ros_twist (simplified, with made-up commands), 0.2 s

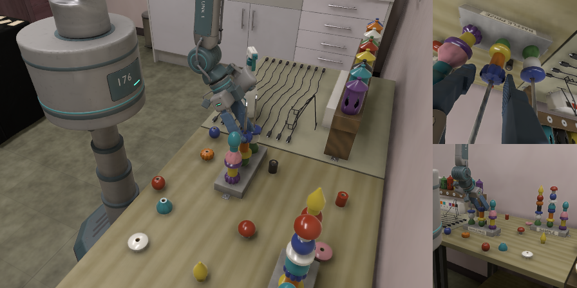R 551 64 151, 57 2 -82, -4 100 -1, 55. Base. Camera 829 -688 731, -36 69 -62, 89 46 0

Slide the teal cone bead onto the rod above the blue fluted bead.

twist: {linear: {x: -0.049, y: 0.004, z: 0.037}, angular: {x: 0.00, y: 0.00, z: 0.00}}
gripper: {position: 0.055}
cmd_vel: {linear: {x: 0.000, y: 0.000}, angular: {z: 0.00}}
